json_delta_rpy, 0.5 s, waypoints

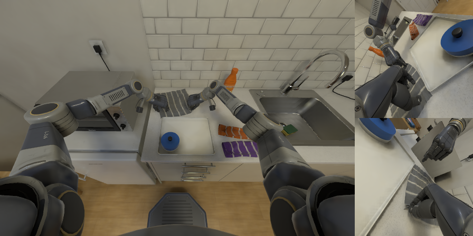R 667 -102 937, 24 0 -97, 1 100 0, 0, tips 15 41 125, 16 56 127, 7 45 63, -10 43 56, -22 42 51. L 606 93 986, 23 1 -97, -2 100 1, 19, tips 15 -23 124, 15 -71 125, 7 -43 75, -10 -40 66, -21 -39 60. Base. Head 0 52. Camera 111 0 1539, 62 0 -79, 0 -100 0

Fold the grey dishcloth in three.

{"right": {"position": {"x": 0.8, "y": 3.9, "z": 0.4}, "thumb": {"thumb_x": 0.5, "thumb_y": 13.5, "thumb_z": -3.9}, "index": {"index_x": 2.8, "index_y": -16.3, "index_z": -5.9}, "middle": {"middle_x": 0.0, "middle_y": -0.3, "middle_z": 0.5}, "ring": {"ring_x": 0.2, "ring_y": 0.3, "ring_z": -0.4}, "little": {"little_x": 0.5, "little_y": -0.3, "little_z": 0.3}}, "left": {"position": {"x": 14.2, "y": -6.4, "z": -38.8}, "rotation": {"roll": -0.4, "pitch": 0.6, "yaw": 10.2}, "thumb": {"thumb_x": 0.1, "thumb_y": 0.2, "thumb_z": 0.0}, "index": {"index_x": 0.3, "index_y": -0.3, "index_z": -0.5}, "middle": {"middle_x": 0.0, "middle_y": 0.0, "middle_z": 0.1}, "little": {"little_x": -0.1, "little_y": -0.1, "little_z": -0.2}}, "base": {"forward": 0.0, "left": -0.1, "turn_left": 0.0}}
